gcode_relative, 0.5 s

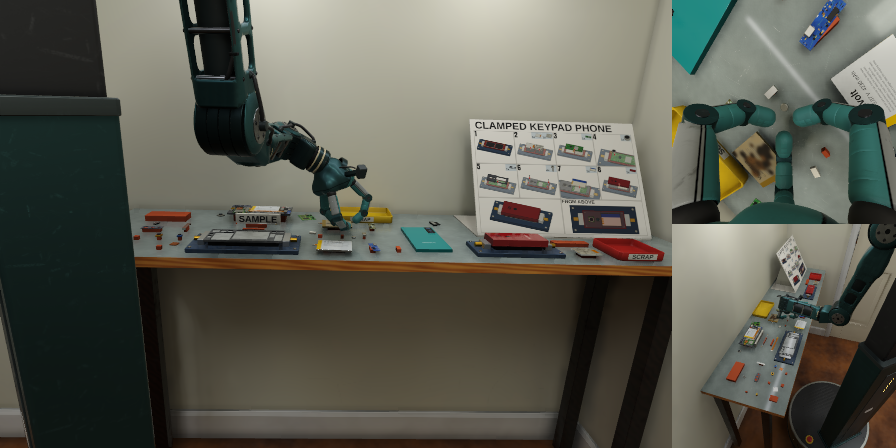R 456 116 27, 28 -25 -93, -85 38 -36, 21, tips 0 -19 137, 17 10 137, -16 9 136. Base. Camera -186 -543 296, 65 71 -28, 75 -67 3

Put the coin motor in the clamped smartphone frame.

G91 G1 X2.9 Y1.0 Z-0.4 A9.6 B12.6 C11.0 S21.1
